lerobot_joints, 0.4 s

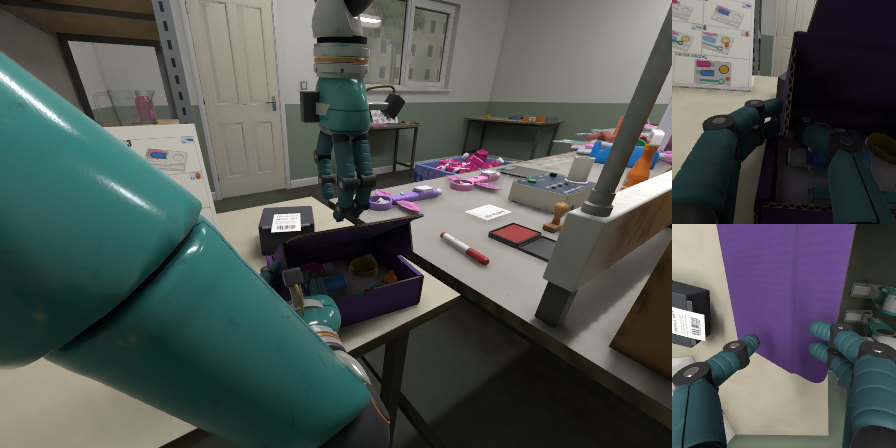R joints 116 48 -118 88 -66 57 47, 525 -154 197, 9 0 -100, -99 -7 -9, 47, tips 0 -33 145, 12 32 147, -12 32 147. L joints 91 -13 -140 63 -159 90 64, 546 -74 80, 100 3 -2, 3 -100 6, 0, tips 0 6 145, 12 -7 146, -12 -8 146. Torso joints 484. Base. Head -20 25. Camera 194 -32 323, 85 -31 -42, -34 -94 0
{"right_j1.pos": 115.7, "right_j2.pos": 47.6, "right_j3.pos": -117.6, "right_j4.pos": 88.1, "right_j5.pos": -65.9, "right_j6.pos": 56.9, "right_j7.pos": 47.1, "right_grip.pos": 38, "right_thumb_x.pos": 0.0, "right_thumb_y.pos": -32.7, "right_thumb_z.pos": 145.4, "right_index_x.pos": 11.5, "right_index_y.pos": 31.7, "right_index_z.pos": 146.6, "right_middle_x.pos": -11.5, "right_middle_y.pos": 31.9, "right_middle_z.pos": 146.8, "left_j1.pos": 90.5, "left_j2.pos": -12.9, "left_j3.pos": -140.2, "left_j4.pos": 62.8, "left_j5.pos": -158.7, "left_j6.pos": 90.0, "left_j7.pos": 64.5, "left_grip.pos": 0, "left_thumb_x.pos": 0.0, "left_thumb_y.pos": 6.0, "left_thumb_z.pos": 145.0, "left_index_x.pos": 11.5, "left_index_y.pos": -7.3, "left_index_z.pos": 145.5, "left_middle_x.pos": -11.5, "left_middle_y.pos": -8.1, "left_middle_z.pos": 145.7, "t1.pos": 484.1, "forward.pos": 0.0, "left.pos": 0.0, "turn_left.pos": 0.0, "pan.pos": -20.0, "tilt.pos": 25.0}

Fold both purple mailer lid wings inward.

{"right_j1.pos": 113.1, "right_j2.pos": 43.6, "right_j3.pos": -115.1, "right_j4.pos": 80.5, "right_j5.pos": -59.4, "right_j6.pos": 64.1, "right_j7.pos": 43.6, "right_grip.pos": 37, "right_thumb_x.pos": 0.0, "right_thumb_y.pos": -32.7, "right_thumb_z.pos": 145.4, "right_index_x.pos": 11.5, "right_index_y.pos": 32.2, "right_index_z.pos": 146.9, "right_middle_x.pos": -11.5, "right_middle_y.pos": 31.6, "right_middle_z.pos": 146.8, "left_j1.pos": 90.0, "left_j2.pos": -13.1, "left_j3.pos": -140.3, "left_j4.pos": 61.9, "left_j5.pos": -158.8, "left_j6.pos": 89.5, "left_j7.pos": 64.5, "left_grip.pos": 0, "left_thumb_x.pos": 0.0, "left_thumb_y.pos": -17.3, "left_thumb_z.pos": 131.0, "left_index_x.pos": 11.5, "left_index_y.pos": 11.1, "left_index_z.pos": 135.9, "left_middle_x.pos": -11.5, "left_middle_y.pos": 15.7, "left_middle_z.pos": 132.6, "t1.pos": 483.8, "forward.pos": 0.1, "left.pos": -0.1, "turn_left.pos": 0.0, "pan.pos": -20.0, "tilt.pos": 25.0}
